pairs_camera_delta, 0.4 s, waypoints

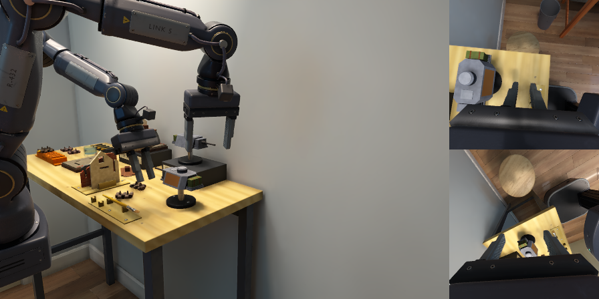R -36 -12 743, -10 90 42, -92 8 -38, 80. L -209 71 878, 30 95 -5, -67 17 -72, 24. Base. Camera 389, 1 -97 -24

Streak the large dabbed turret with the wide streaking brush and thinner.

R: position x=+0 y=+0 z=+0 rotation rx=+0.0 ry=+0.0 rz=-0.1 | L: position x=-81 y=+38 z=+38 rotation rx=-0.8 ry=+0.4 rz=-0.4 | base forward=+0 left=+0 turn_left=+0.0
